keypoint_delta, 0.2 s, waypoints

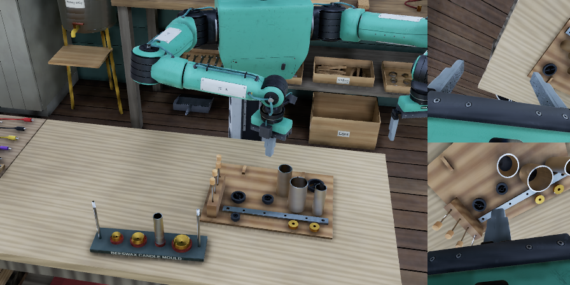R 161 941 1244, 0 100 1, 84 1 -54, 0. L 568 875 1234, 0 100 0, -100 0 -8, 110. Camera 1923, 0 59 81, 100 1 0

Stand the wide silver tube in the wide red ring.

R505500504467500521535501479 L499500500
